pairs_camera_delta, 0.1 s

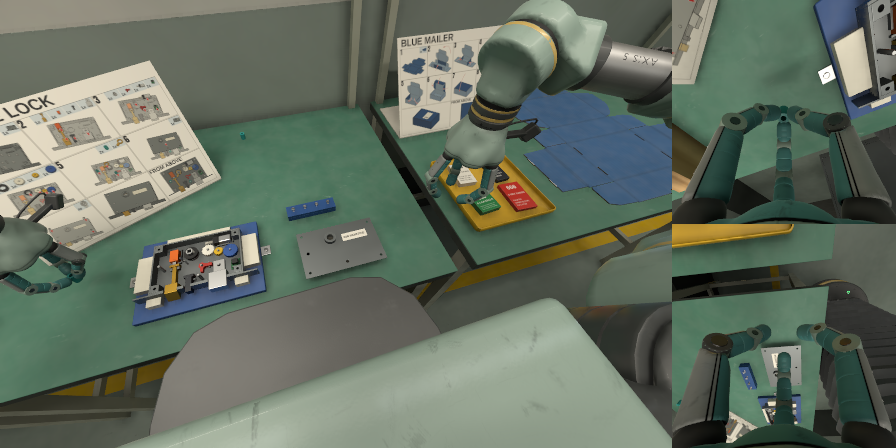R 220 -67 496, 0 57 82, -33 78 -54, 35, tips 0 -26 147, 22 13 147, -22 13 147. L -508 96 492, -1 57 82, 96 -23 16, 10, tips 0 13 146, 12 -6 146, -11 -6 146. Base. Camera 538, 0 -57 -82

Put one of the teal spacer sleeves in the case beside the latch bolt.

R: position x=+0 y=+0 z=+0 grip=-1 thumb thumb_x=+0 thumb_y=+0 thumb_z=+0 index index_x=+1 index_y=+0 index_z=+0 middle middle_x=+0 middle_y=+0 middle_z=+0 | L: position x=+84 y=-17 z=+12 rotation rx=+0.0 ry=+0.3 rz=-0.2 grip=-10 thumb thumb_x=+0 thumb_y=-4 thumb_z=-1 index index_x=-5 index_y=+3 index_z=-3 middle middle_x=+4 middle_y=+2 middle_z=-2 | base forward=+0 left=+0 turn_left=+0.0
